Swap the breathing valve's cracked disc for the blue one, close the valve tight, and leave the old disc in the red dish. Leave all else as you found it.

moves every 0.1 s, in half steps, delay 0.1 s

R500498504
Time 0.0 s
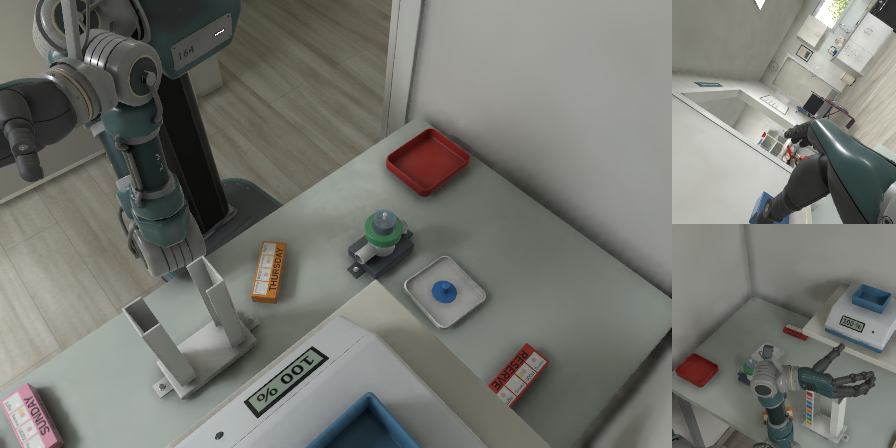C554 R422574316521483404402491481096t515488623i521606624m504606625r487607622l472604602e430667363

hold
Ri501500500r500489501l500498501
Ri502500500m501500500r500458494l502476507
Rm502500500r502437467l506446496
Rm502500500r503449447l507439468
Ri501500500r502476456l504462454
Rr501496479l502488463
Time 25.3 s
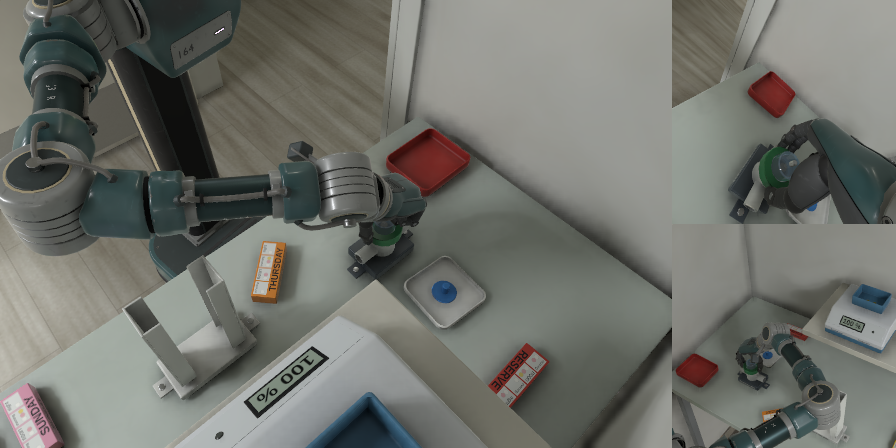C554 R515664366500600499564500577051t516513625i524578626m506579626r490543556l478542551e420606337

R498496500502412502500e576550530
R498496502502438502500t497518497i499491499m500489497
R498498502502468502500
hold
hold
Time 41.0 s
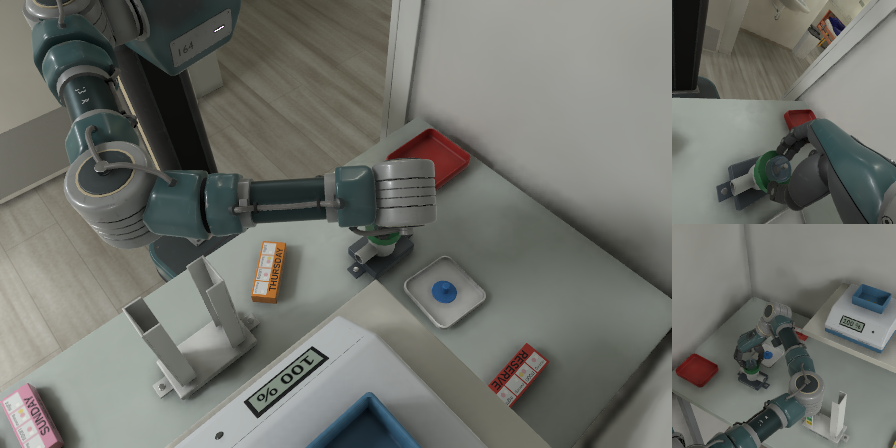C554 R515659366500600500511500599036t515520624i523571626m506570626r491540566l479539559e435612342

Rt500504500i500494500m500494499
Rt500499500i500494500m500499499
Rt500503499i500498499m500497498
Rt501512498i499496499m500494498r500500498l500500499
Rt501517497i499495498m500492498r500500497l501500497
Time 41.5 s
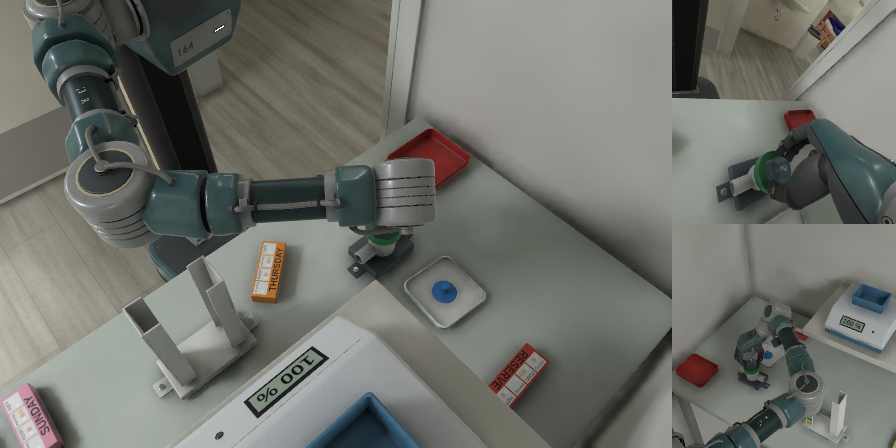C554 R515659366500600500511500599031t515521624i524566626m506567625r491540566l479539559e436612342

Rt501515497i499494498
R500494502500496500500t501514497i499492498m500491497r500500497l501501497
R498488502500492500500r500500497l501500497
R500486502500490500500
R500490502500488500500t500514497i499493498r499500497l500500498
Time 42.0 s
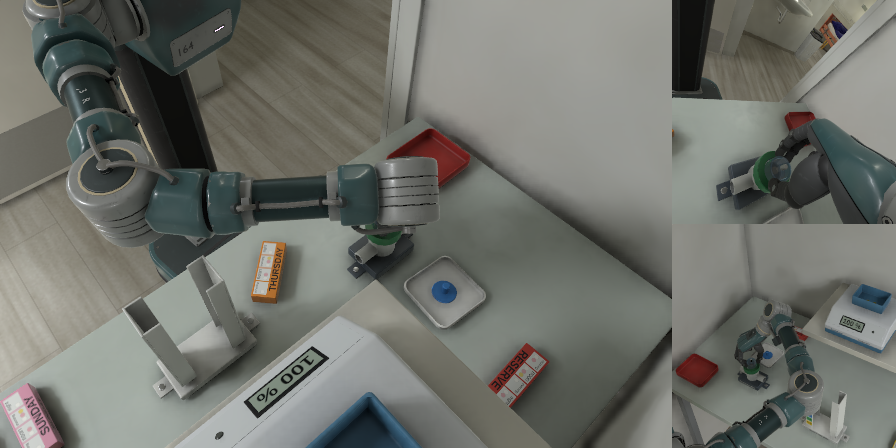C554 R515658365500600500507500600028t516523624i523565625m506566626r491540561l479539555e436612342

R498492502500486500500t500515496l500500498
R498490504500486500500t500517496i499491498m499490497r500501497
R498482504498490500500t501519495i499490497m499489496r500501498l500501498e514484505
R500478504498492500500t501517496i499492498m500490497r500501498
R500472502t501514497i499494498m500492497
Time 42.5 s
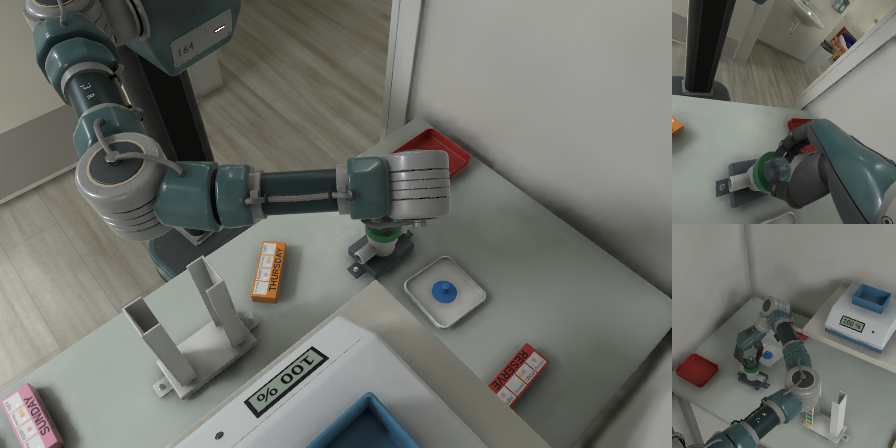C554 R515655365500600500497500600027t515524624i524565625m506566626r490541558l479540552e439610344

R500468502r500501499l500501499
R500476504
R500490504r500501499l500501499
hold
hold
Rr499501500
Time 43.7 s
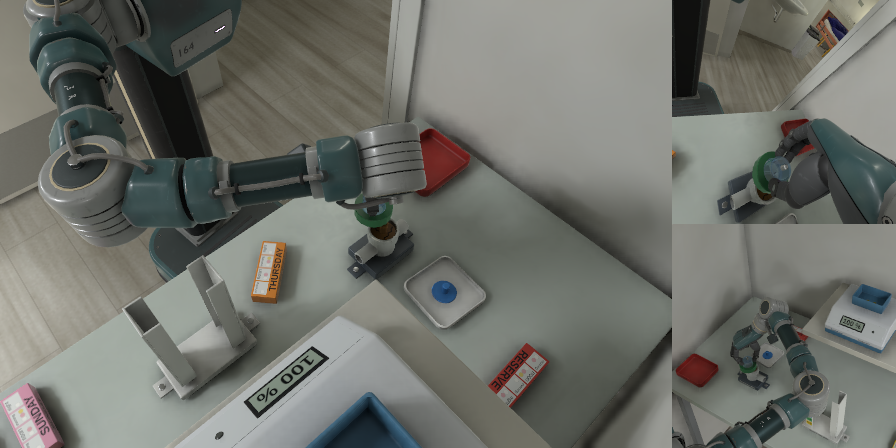C554 R509650370500600500518500598027t515523624i524565625m506566626r490543556l478542551e428607339

R436516558500586500500t501519495i499491497m500490496
R455532543500586500500t501520495m500489496
R470558530500584500500
R487576515500582500500
R495584508502578500500e482536497
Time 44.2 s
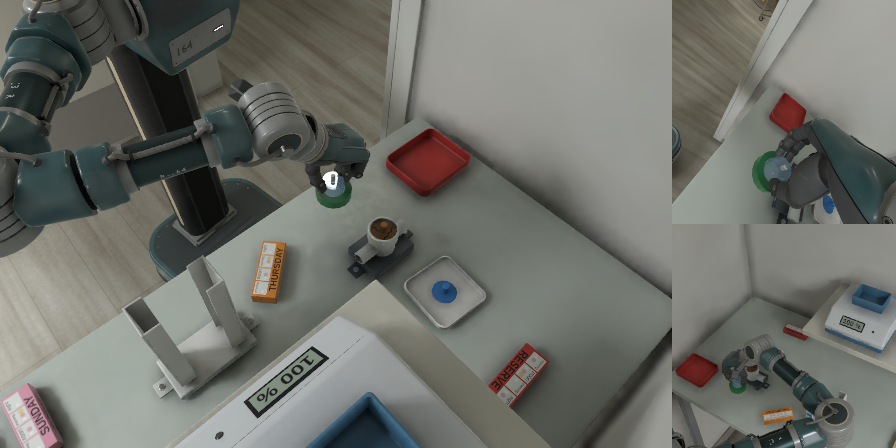C554 R495656382499600499580501560027t515524624i524565625m506566626r490543556l478542551e402604334

R500574504502564498500
R500556500500544498500
R502538500498524498500
R500530502498510500500t501515496i499494498m500492497
R500518502t501514497i499494499
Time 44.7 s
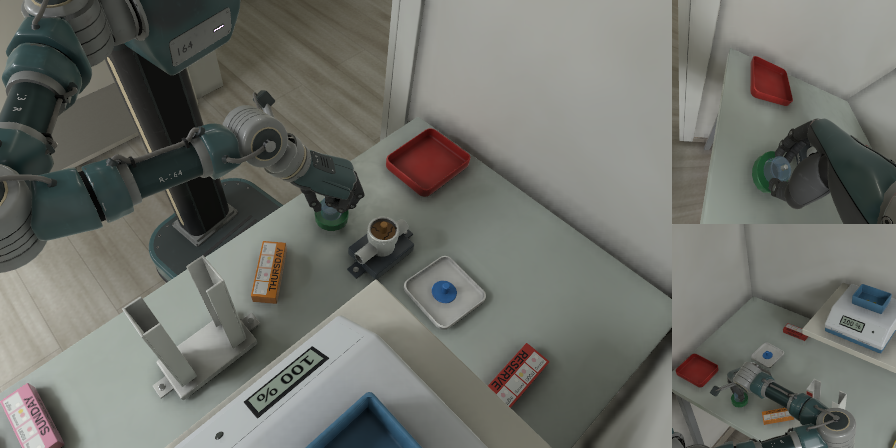C554 R494672383500600500599500517027t515524624i524565625m506566626r490543556l478542551e401612334

R500508502
hold
hold
Rt501509498i499496499m500495498
R500500502500498500500t500502500i500499500m500499500
R500500502500496500500t500499500i500501500m500501500
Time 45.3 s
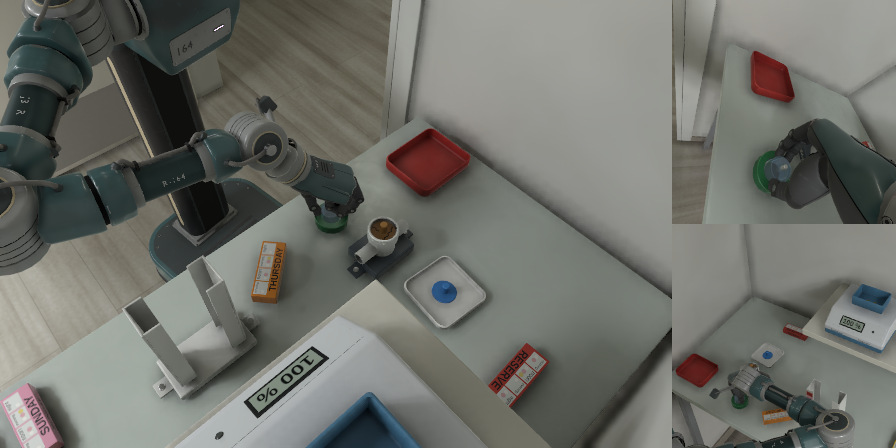C554 R494674383500600500599500516028t515523624i524565625m507566626r490543556l478542551e402613334

Rt500499500i500502500m500502500
R500500502500498500500t500499500i500502500m500502500
R500498502500498500500t500498500i500503500m500503500
R500480502t500493500i500509500m500510500r500499502l500499502
R500462504t500492500i500510500r501497504l500499503
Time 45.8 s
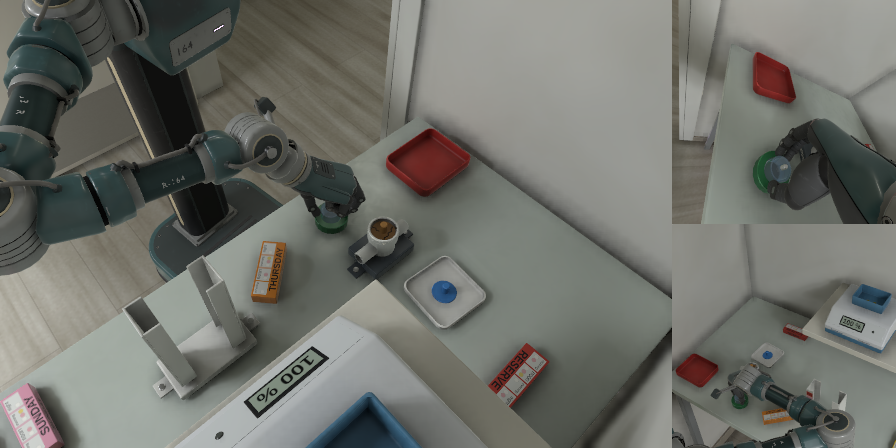C554 R494674383500600500598500518035t515520625i524569626m507570626r490543556l478542551e401613334

R500450504t500496500r500498506l501498506
R500454504r500499504l500500504
R500470502t500501500l500500502
R500488502t500501500r500500502l500500502
Rr500500502
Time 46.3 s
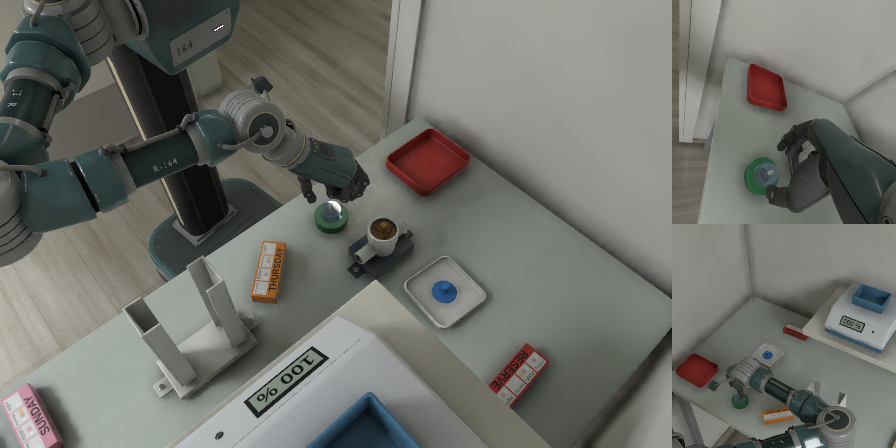C554 R494665383500600500598500518049t515515625i524578626m507578626r490540562l478540556e401609334

Rr500500502
Ri499501500m500500499r500500502l500500502
Rt500497501i499505501m499496498r500500501
Rt500489501i497513501m498480487r500500501l501500501
Rt500480500i495520500m499471472l501499501
Rt500477498i493519498m500472458r500500501
Rt500483497i494515497m502486464
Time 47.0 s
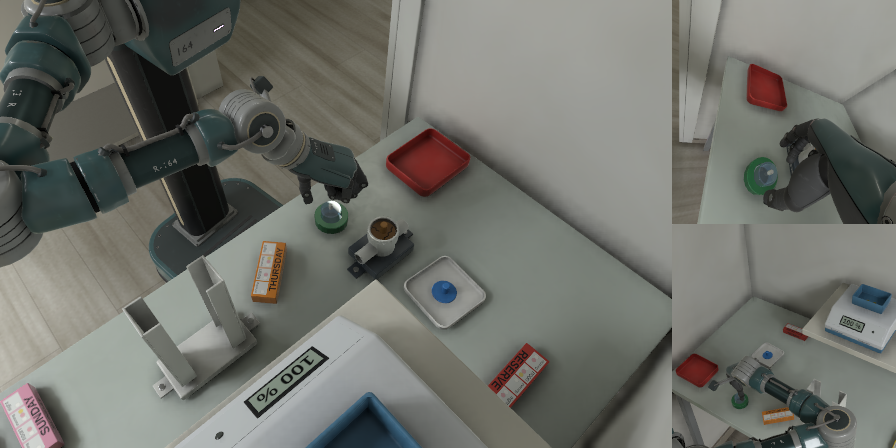C554 R494665383500600500598500518055t515505626i521591627m504558612r490540565l479540559e401609334

Rm501495478
Rt500497499
Rm500499497
hold
R500494502502504500500t500510501i500496501
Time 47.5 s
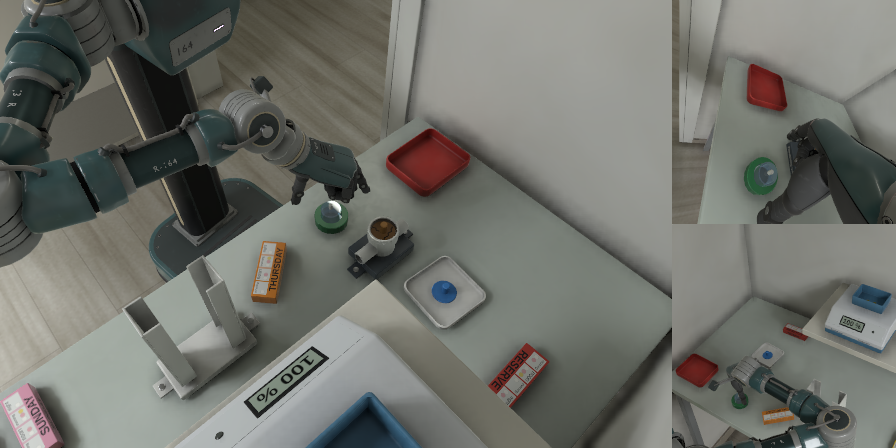C554 R494665383500600500598500518072t515488623i515606624m506543575r490540566l479539560e401609334

R502484498506518496500t500516502i500490502
R505474492511534493500t500516501i500488501
R505468486515546491500t500513500i500487500
R507468484517550491500t500511500i500488500
R511470483517552489500t500513500i500487500
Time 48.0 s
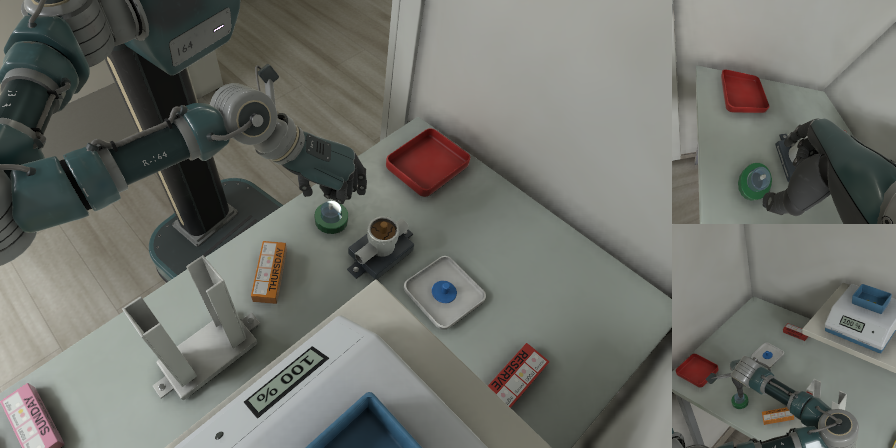C554 R495659381506599508600495493045t515507624i515590625m506543574r490540566l479539560e398609334

R514472479517552489500t500513500i500487500e494498500
R514476477517552489500t500511500i500488500
R514480475517552489500t500509500i500488500
R516486473517552491500t500508500i500488500
R520488469517552491500t500501500i500497500
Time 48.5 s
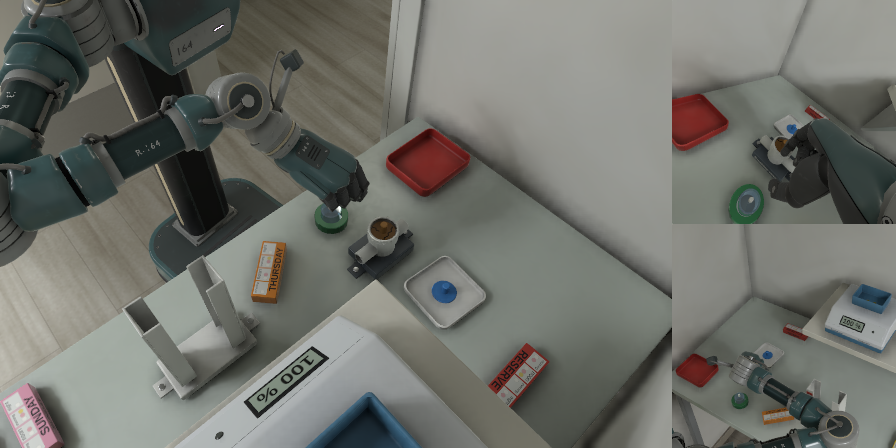C554 R499653375521596517585491448019t515524625i515571625m506543574r490540566l479539560e398610334

R522490468517552489500t501512497i501487497m500500498r500500498l500500498
R520490467517552489500t500502500i499498500m500501500r500500501l500500499
R520492467517552491500t501507498i501493498m500500499r500500499e524504500
R520492469515550491500t499496501i499504501m500500501r500500501l500500501
R518494473515546491500t500503500i500497500
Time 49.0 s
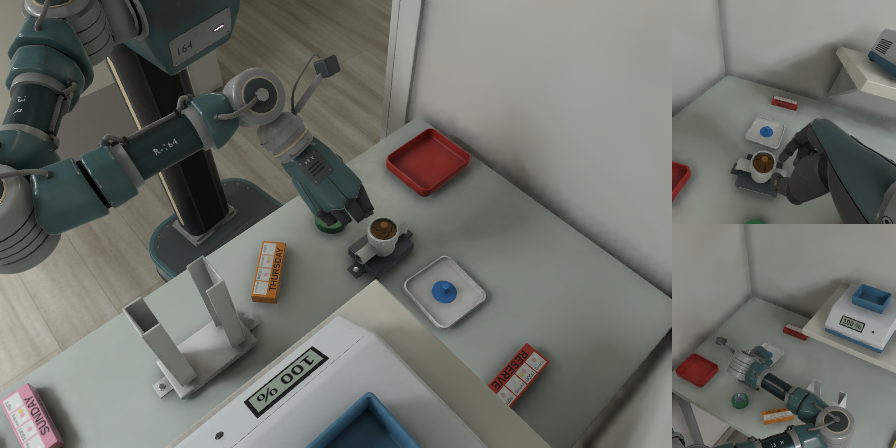C554 R506651366537591518552496415006t515532623i516562624m506543573r490540565l479539559e404612334

R513496481511536493500t501510497i501490497m500500498r500501498l500501498
R507496490t500499501i500502501m500500501r500500501l501500500
Ri499505501m500500501r500500501
R500498504500500500500l500500501
Rl500500501
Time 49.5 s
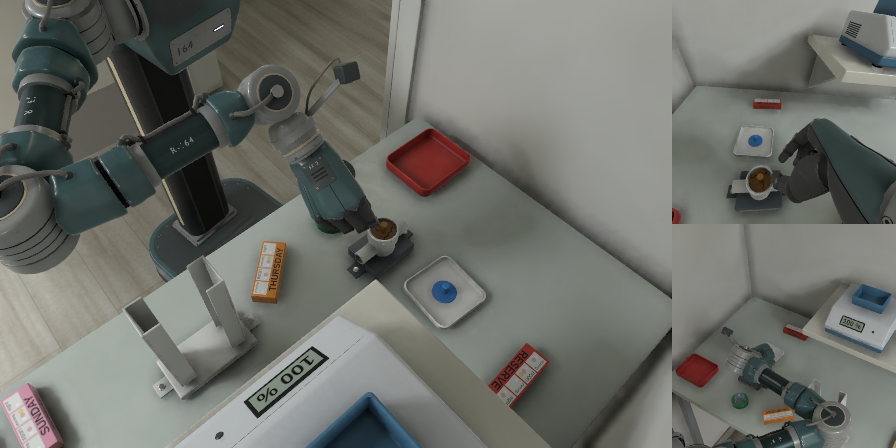C554 R508650362544589515534500406007t515531624i515563625m506543574r490540566l479539559e408613335

hold
R500500502
hold
R508514507
R515530511
R523546514
R527552514e526526506
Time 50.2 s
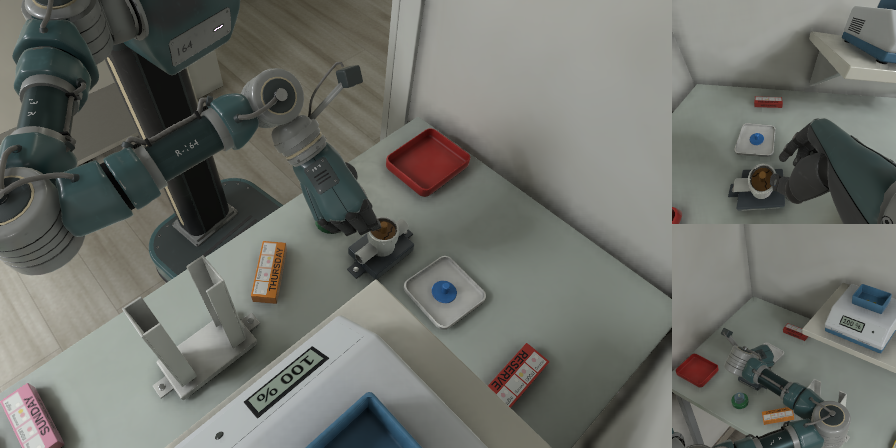C554 R510653363544589516534500406010t515529625i515564625m506543574r490540566l479539560e410615335

R523546514e524520506
R517532511e520512505
R508516507e508508503
hold
hold
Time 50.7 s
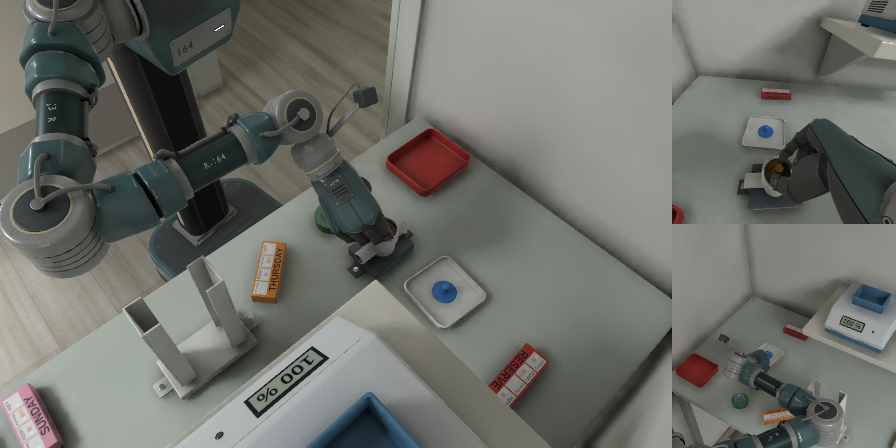C554 R515663366544589516534500406010t515529625i515564625m506543574r490540566l479539560e416619336

R500498502
Rt500503500i500500501
Rt500507500i500496501
hold
Rt500506500i501493500
Rt500502499i501492499
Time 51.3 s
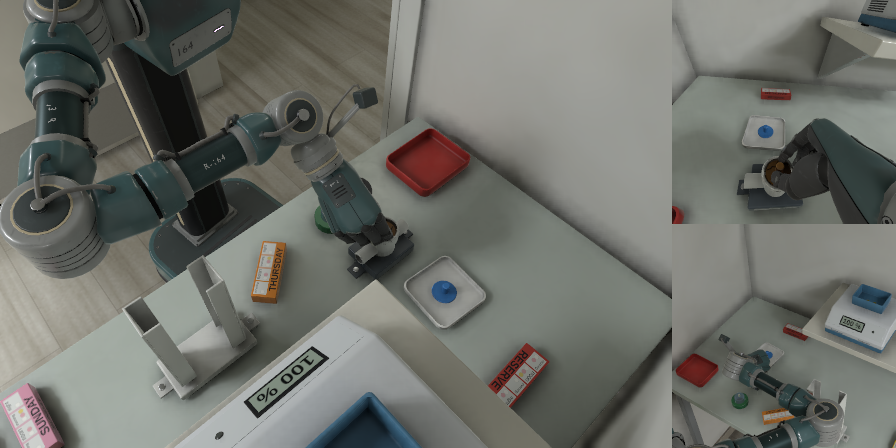C554 R515663365544588516534500406003t515534625i515561626m506543574r490540566l479539560e415620336

Rt500500499
Rt500506498i501494498m500500499r500500499l500500499
Rt501510498i501495498m500500497r500500497l500500497
hold
R500488502t501508498m500500497r500500497l501500497
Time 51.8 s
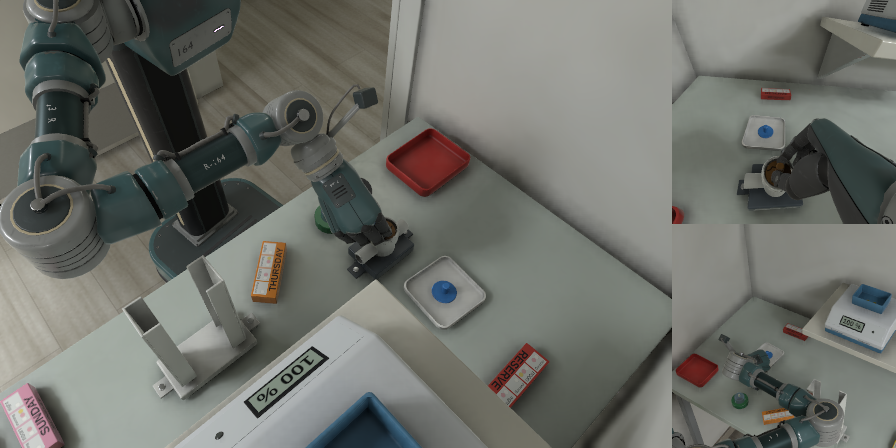C554 R515663365544588516534500406001t515535625i516557626m506543573r490540565l479539559e415620336

R500474502i501493498m500500497r500500497l501501498
R500460502
R500452504m500500497r500501497l500501498
R500464504
R500482504
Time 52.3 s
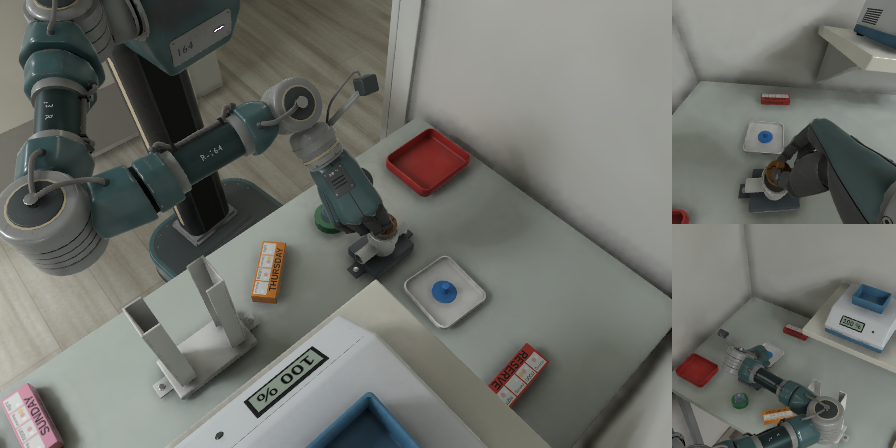C554 R515656365544588516533500406000t515536625i516558626m506544569r490540561l479540555e416617336

Rm500500498r500501499l500500499
hold
R502500504
R511500521500496500500
R521500544500492500500e530500506
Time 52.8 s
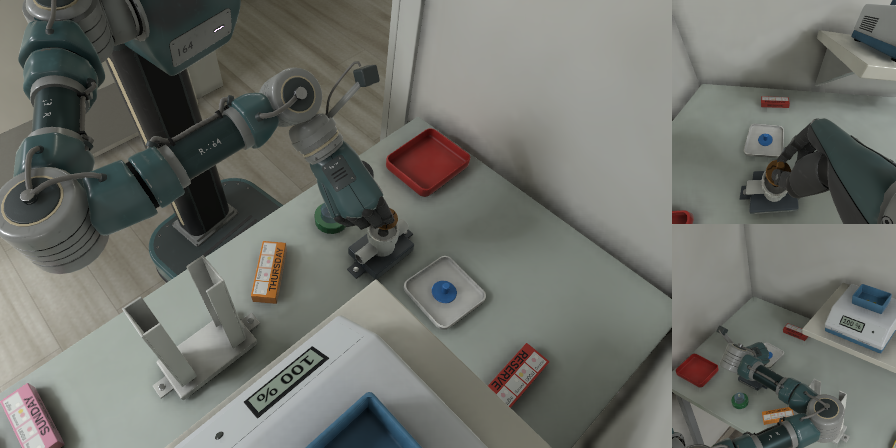C554 R515654366544588516534500406000t515536625i516558626m506544566r490542559l479540553e416616336

R539502575500484500500e557496514
R553502600500478500500
R562504617500472500500
R563506621500472500500e589510539
R562520617500472500500e587510544
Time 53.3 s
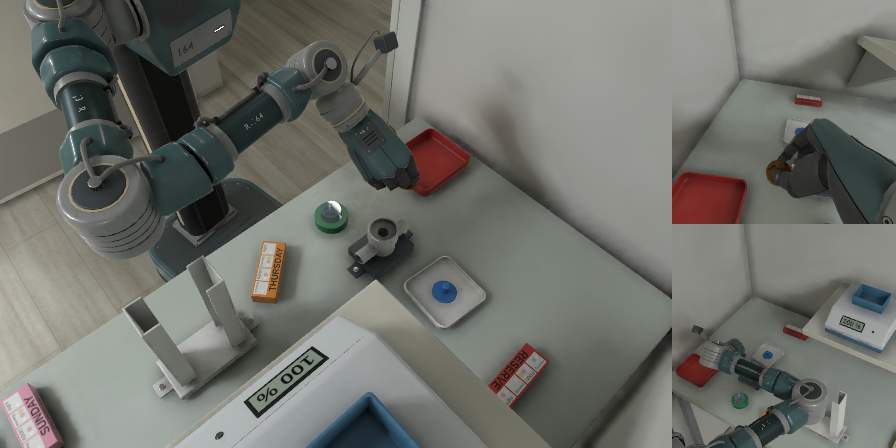C554 R527655388540588524550500413000t515536625i516558626m506544566r490542559l479540553e432616341

R558536610500472500500e577518546
R546546588500476500500
R532540560500482498500
R514528531500490498500
R505510512
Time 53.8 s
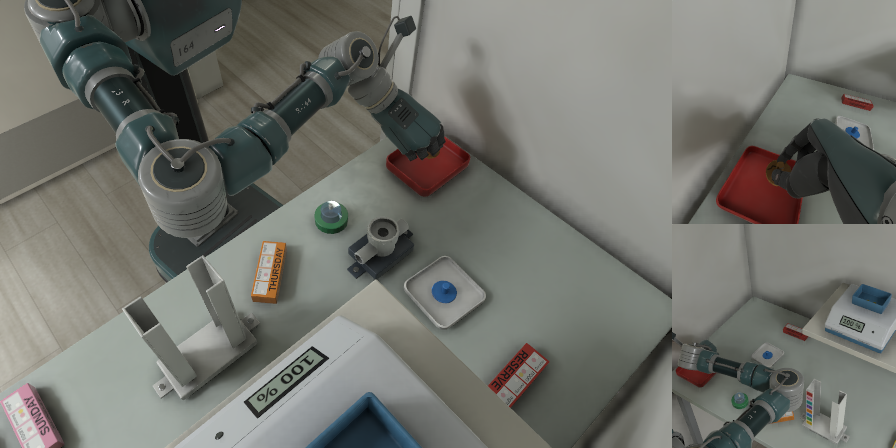C554 R538664411535589531566500425000t515536625i516558626m506544566r490542559l479540553e449621351

R500502504
hold
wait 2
R506514506
R509532511
R511550513e509522513
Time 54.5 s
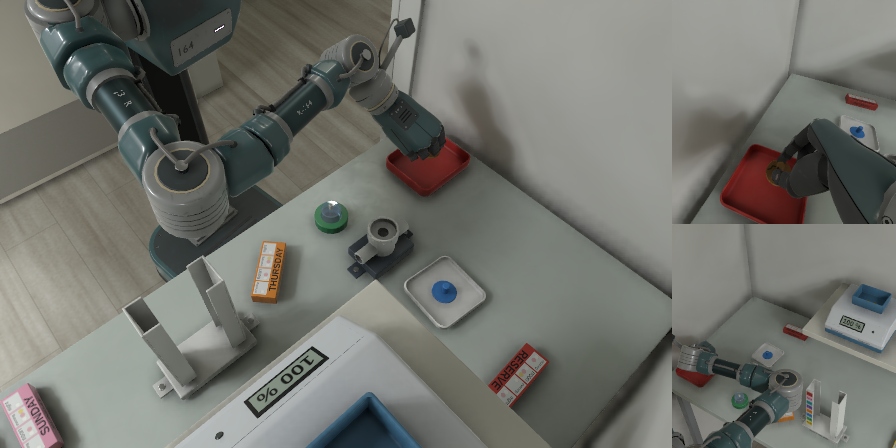C554 R539665411535588531567500426000t515536625i516558626m506544566r490542559l479540553e450623352

R509554511
R506542504
R500528502
R498512502
R500504502
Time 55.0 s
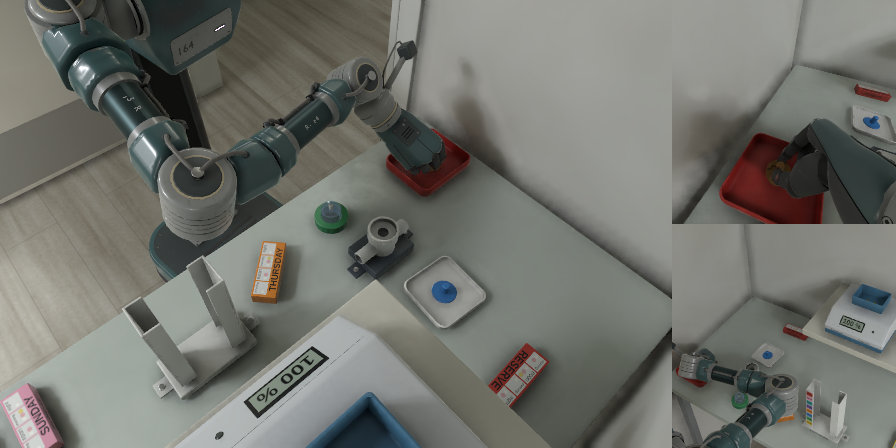C554 R541676413535588532567500426000t515536625i516558626m506544566r490542559l479540553e451629355

hold
hold
Rt502505498i501495498
R500500502500498500500t500502500i500498500
Rt500499500i500501500
